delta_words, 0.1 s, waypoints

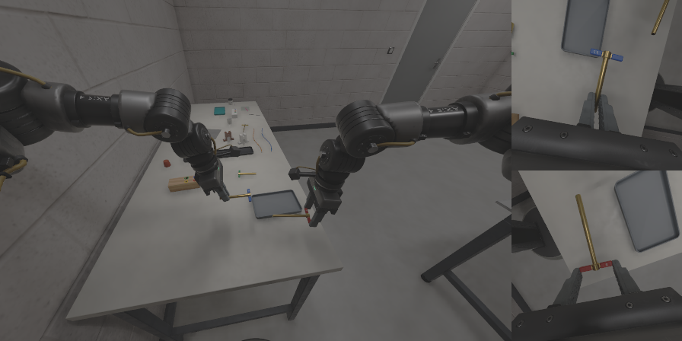R 164 419 318, -12 99 0, 0 0 100, 53. L -96 398 373, 27 96 5, 15 0 -99, 9. Base. Camera 1377, 0 62 78, 100 0 0

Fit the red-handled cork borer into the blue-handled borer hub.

R left 26 near 3 ccw 1 close 10 L right 20 near 24 tipnear 1 cw 8 close 9 B500500500
